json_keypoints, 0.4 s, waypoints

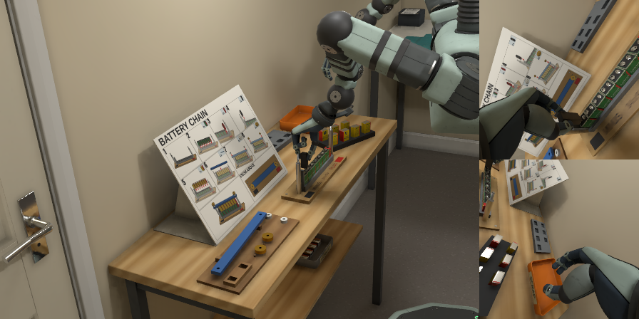R 412 -425 995, 1 -1 -100, 94 34 1, 28, tips 12 19 104, 20 60 106, 6 60 105, -9 34 56. L 452 18 912, 5 21 -98, -97 23 0, 6, tips 13 -26 104, 13 -51 105, 6 -38 53, -9 -36 47. Base. Camera 204 1479 1623, 26 -86 -43, -97 -25 -7
{"right": {"points": [410.6, -424.3, 1114.5, 388.9, -433.7, 994.4, 434.5, -417.2, 994.6], "thumb": [12.3, 18.8, 104.2], "index": [20.2, 59.8, 105.6], "middle": [5.6, 60.0, 105.4], "ring": [-8.5, 34.2, 55.6]}, "left": {"points": [446.1, -6.3, 1029.0, 439.1, 21.4, 911.8, 464.4, 15.4, 911.7], "thumb": [13.4, -25.5, 104.5], "index": [13.1, -50.5, 105.4], "middle": [5.7, -37.6, 53.1], "ring": [-8.6, -35.9, 46.9]}, "base": [0.0, 0.0, 0.000]}

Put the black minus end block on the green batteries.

{"right": {"points": [410.8, -423.9, 1114.5, 388.8, -433.5, 994.4, 434.8, -416.9, 994.6], "thumb": [12.5, 18.5, 104.4], "middle": [5.6, 60.1, 105.3], "ring": [-8.6, 34.2, 55.7]}, "left": {"points": [447.5, -4.5, 1027.8, 443.3, 22.4, 910.5, 462.7, 17.7, 910.5], "thumb": [14.7, -37.5, 101.2], "index": [15.0, -38.5, 101.3], "middle": [5.7, -37.6, 53.0], "ring": [-8.6, -36.0, 46.8]}}
